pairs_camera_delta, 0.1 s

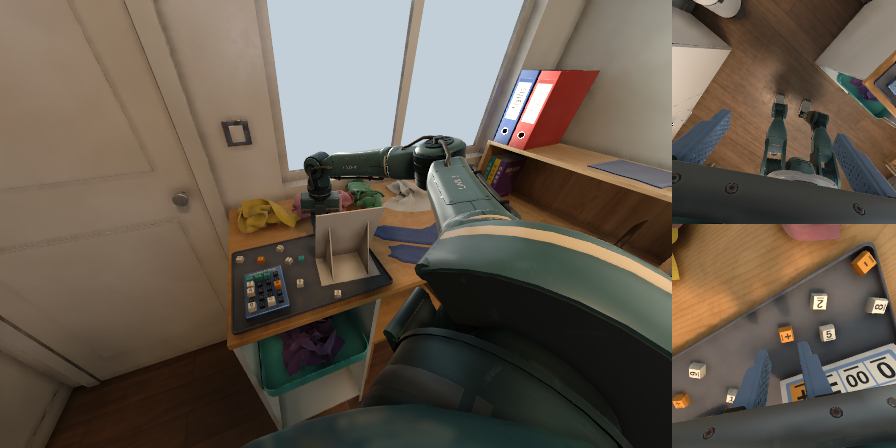R -46 14 716, 0 81 58, 100 -4 6, 30. L -375 123 116, 0 81 59, 67 -44 60, 110. Base. Head -48 36. Camera 503, 0 -81 -59

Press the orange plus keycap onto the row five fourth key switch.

R: position x=+3 y=+4 z=+7 rotation rx=+0.6 ry=+0.3 rz=+0.1 | L: position x=+0 y=+0 z=+0
